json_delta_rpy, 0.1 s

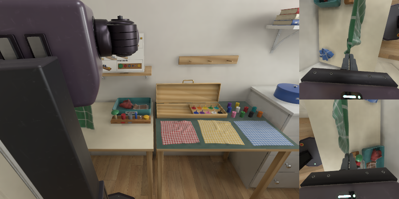R 406 14 1083, 33 4 -94, 91 -28 31, 2. L 468 251 1097, 26 -21 -94, -93 21 -31, 2. Base. Camera -431 -201 1482, 86 -19 -48, -22 -97 -2

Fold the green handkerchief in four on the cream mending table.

{"right": {"grip": 0.00}, "left": {"grip": 0.05}}
